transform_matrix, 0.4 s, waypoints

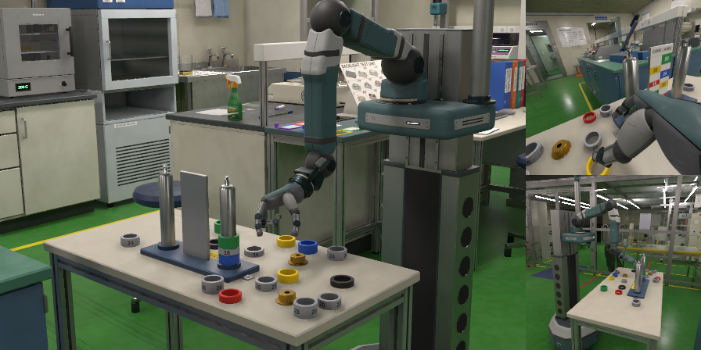R 609 49 108, 53 54 -66, 73 -69 2, 44, tips 16 7 125, 15 87 126, 6 44 74. Base. Camera 1730 1159 593, -68 -70 -22, -72 70 -1
matrix: 0.443 0.726 0.525 0.609 0.485 -0.687 0.541 0.049 0.754 0.015 -0.657 0.108; gripper: 0.044; thumb: 0.016 0.007 0.125; index: 0.015 0.087 0.126; middle: 0.006 0.044 0.074
base: 0.000 0.000 0.000

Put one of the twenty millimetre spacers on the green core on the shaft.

matrix: 0.316 0.874 0.370 0.641 0.562 -0.487 0.668 0.207 0.764 -0.003 -0.645 0.056; gripper: 0.043
